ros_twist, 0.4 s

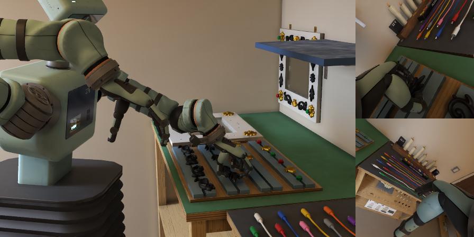R 398 -395 262, 0 0 -100, 100 0 0, 81, tips 13 -10 103, 18 89 104, 3 90 105. L 538 -3 36, 0 0 -100, -100 -4 0, 18, tips 14 -18 91, 14 -60 92, 5 -37 53. Base. Camera 638 -1148 495, -21 95 -24, 98 21 -3

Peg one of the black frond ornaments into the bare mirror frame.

right_twist: {linear: {x: 0.000, y: 0.000, z: 0.000}, angular: {x: 0.00, y: 0.00, z: 0.00}}
right_gripper: {position: 0.081}
right_thumb: {thumb_x: 0.000, thumb_y: 0.000, thumb_z: 0.000}
right_index: {index_x: 0.000, index_y: 0.000, index_z: 0.000}
right_middle: {middle_x: 0.000, middle_y: 0.000, middle_z: 0.000}
left_twist: {linear: {x: -0.038, y: 0.176, z: 0.065}, angular: {x: 0.00, y: 0.00, z: 0.38}}
left_gripper: {position: 0.003}
left_thumb: {thumb_x: 0.000, thumb_y: 0.000, thumb_z: 0.000}
left_index: {index_x: 0.000, index_y: 0.000, index_z: 0.000}
left_middle: {middle_x: 0.000, middle_y: 0.000, middle_z: 0.000}
cmd_vel: {linear: {x: 0.000, y: 0.000}, angular: {z: 0.000}}
